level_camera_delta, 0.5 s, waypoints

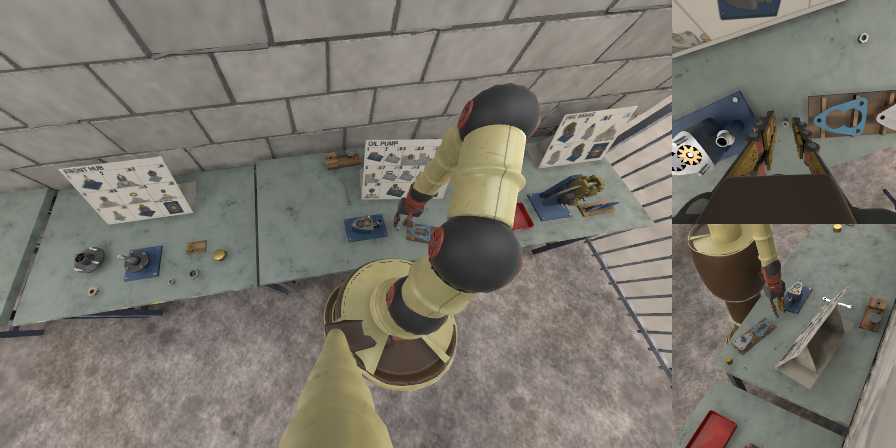R 300 960 401, 0 100 0, 98 0 -21, 26. Base. Camera 1027, 0 93 38, 100 0 0

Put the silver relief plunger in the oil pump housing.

R498500499 B500500500
